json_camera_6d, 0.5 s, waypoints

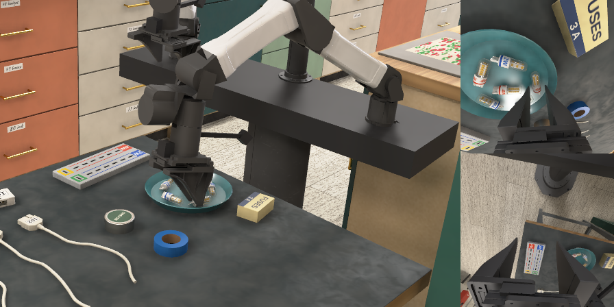R -128 -207 1658, -13 90 43, 82 34 -46, 75. L -66 87 1434, -15 97 20, 55 25 -80, 29. Camera 697, 8 -91 -41
{"right": {"position": [-0.128, -0.207, 1.658], "rotation": [0.552, -0.290, 0.782, 0.823, 0.338, -0.456], "gripper": 0.075}, "left": {"position": [-0.066, 0.087, 1.434], "rotation": [0.821, 0.009, 0.571, 0.551, 0.246, -0.797], "gripper": 0.029}}

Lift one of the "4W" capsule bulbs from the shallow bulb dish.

{"right": {"position": [-0.128, -0.207, 1.658], "rotation": [0.552, -0.290, 0.782, 0.823, 0.338, -0.456], "gripper": 0.075}, "left": {"position": [-0.067, 0.087, 1.434], "rotation": [0.822, 0.012, 0.569, 0.550, 0.240, -0.800], "gripper": 0.011}}
